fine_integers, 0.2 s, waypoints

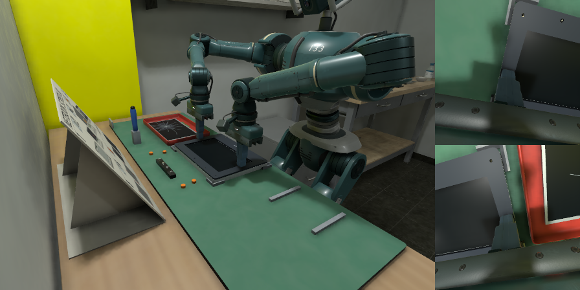R 437 -129 46, 0 0 -100, 7 -100 0, 0. L 417 116 48, 0 0 -100, 7 -100 -1, 0. Base. Camera 793 647 392, -44 -80 -41, -88 48 2
43703,-12877,4618,31385,1127,38,0,41735,11624,4787,-31347,-1082,25,0,0,0,0

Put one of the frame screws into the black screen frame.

44724,-13136,6091,31385,1122,30,11,43100,10834,6037,-31347,-1083,31,2200,-1,5,-2
